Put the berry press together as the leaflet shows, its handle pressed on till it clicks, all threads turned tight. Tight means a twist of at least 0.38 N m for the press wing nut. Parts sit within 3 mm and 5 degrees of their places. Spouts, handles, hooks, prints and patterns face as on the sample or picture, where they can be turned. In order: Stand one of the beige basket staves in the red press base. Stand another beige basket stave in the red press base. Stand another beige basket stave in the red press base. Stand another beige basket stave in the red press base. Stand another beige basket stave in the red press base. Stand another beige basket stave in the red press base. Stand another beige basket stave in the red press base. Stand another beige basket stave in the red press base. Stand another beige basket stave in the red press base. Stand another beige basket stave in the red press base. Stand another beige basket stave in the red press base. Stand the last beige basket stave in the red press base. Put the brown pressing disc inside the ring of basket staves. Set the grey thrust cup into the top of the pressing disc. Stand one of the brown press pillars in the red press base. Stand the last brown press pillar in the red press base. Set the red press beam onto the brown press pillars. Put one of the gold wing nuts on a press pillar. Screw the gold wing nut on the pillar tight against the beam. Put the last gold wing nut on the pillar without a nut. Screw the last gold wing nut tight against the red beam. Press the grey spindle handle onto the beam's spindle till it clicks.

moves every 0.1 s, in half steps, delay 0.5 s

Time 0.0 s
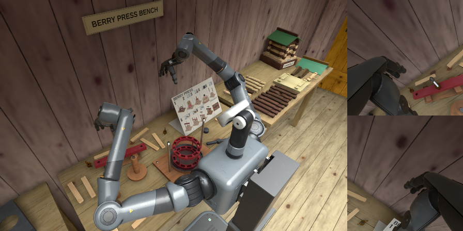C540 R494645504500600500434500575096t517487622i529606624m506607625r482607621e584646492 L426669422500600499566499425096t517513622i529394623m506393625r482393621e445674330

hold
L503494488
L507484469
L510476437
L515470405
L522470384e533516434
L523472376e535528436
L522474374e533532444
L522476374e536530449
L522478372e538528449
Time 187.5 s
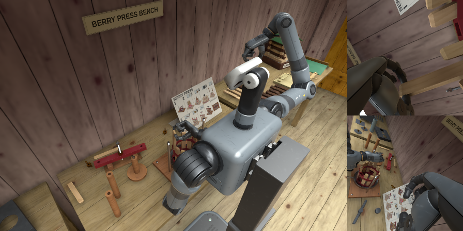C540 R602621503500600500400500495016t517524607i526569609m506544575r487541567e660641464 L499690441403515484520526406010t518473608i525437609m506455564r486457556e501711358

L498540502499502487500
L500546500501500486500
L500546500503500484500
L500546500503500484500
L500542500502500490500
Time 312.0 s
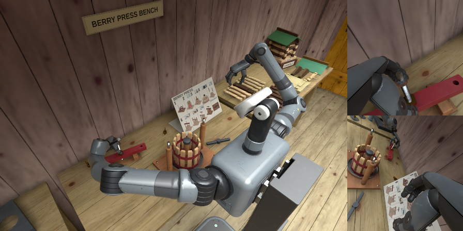C540 R591660514500600499400500495047t517515624i526579625m506578624r487540566e660666465 L419731449535592517545499411056t516490624i527417625m506417625r487460567e451651349

L500526500
L500522500
L500522500
L500514500
L500504500
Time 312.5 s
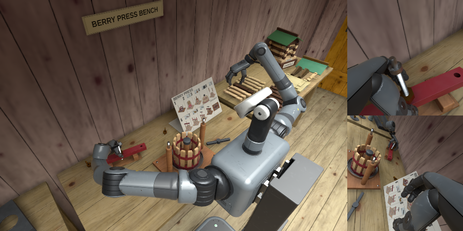C540 R591660514500600499400500495047t517515624i526579625m506578624r487540566e660666465 L419741449535592517544500410056t516490624i527417625m506417625r487460567e451658350

hold
Lt500496500i500502500m500503500
Lt500494500i500505500m500505500
Lt500494500m500505500
Lt500496500i500505500m500505500
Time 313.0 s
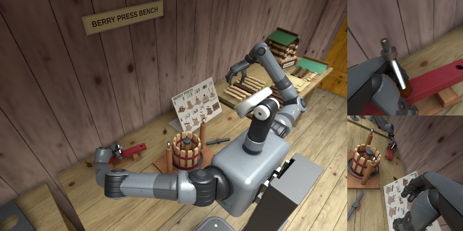C540 R591660514500600499400500495047t517515624i526579625m506578624r487540566e660666465 L419746449535592517544500410056t516490624i527417625m506417625r487460567e451661351

Lt500496500i500505500m500506500
Li500505500m500506500
Lt500496500i499506500m500506500
Lt500496500i499506500m500503500
Lt500496500i500501500m500500499
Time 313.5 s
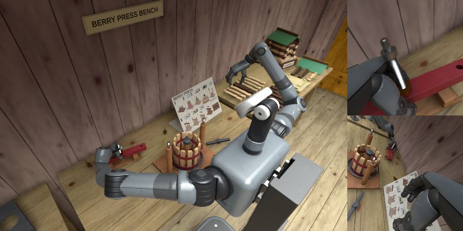C540 R591660514500600499400500495047t517515624i526579625m506578624r487540566e660666465 L419746449535592517544500410045t517483624i526422625m506422625r487460567e451661351

Lt501495499i500503499m500504498
Lt502483496i499509498m500510497r500500498
Lt503473492i499515496m500515495r500500497
Lt503470491i499516496m500516495r500500497
Li499517496m500516495r500500497
Lr500500497
Lt503470490r500500497
